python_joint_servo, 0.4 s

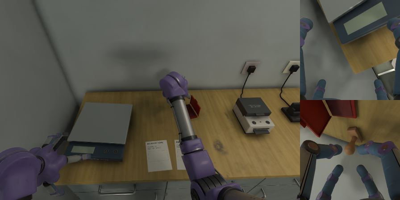R joints 22 -3 92 -1 -89 -18, 745 -337 103, 59 -38 -71, 68 71 18, 54, tips 0 -37 179, 36 0 178, 0 37 179, -37 0 179. L joints -12 0 134 38 -114 128, 477 258 74, 48 0 -88, 0 -100 0, 195, tips 0 110 179, 110 0 179, 0 -110 179, -110 0 179. Camera 99 -20 713, 70 -17 -70, -24 -97 0
right.servo_j([0.380, -0.060, 1.602, -0.009, -1.557, -0.313])
right.gripper.move(0.054)
right.move_thumb(0.000, -0.037, 0.179)
right.move_index(0.036, 0.000, 0.178)
right.move_middle(0.000, 0.037, 0.179)
right.move_ring(-0.037, 0.000, 0.179)
left.servo_j([-0.209, 0.000, 2.339, 0.659, -1.996, 2.230])
left.gripper.move(0.195)
left.move_thumb(0.000, 0.110, 0.179)
left.move_index(0.110, 0.000, 0.179)
left.move_middle(0.000, -0.110, 0.179)
left.move_ring(-0.110, 0.000, 0.179)

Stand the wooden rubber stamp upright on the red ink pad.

right.servo_j([0.429, -0.012, 1.447, -0.023, -1.435, -0.312])
right.gripper.move(0.043)
right.move_thumb(0.000, -0.031, 0.179)
right.move_index(0.029, 0.000, 0.179)
right.move_middle(0.000, 0.031, 0.179)
right.move_ring(-0.031, 0.000, 0.179)
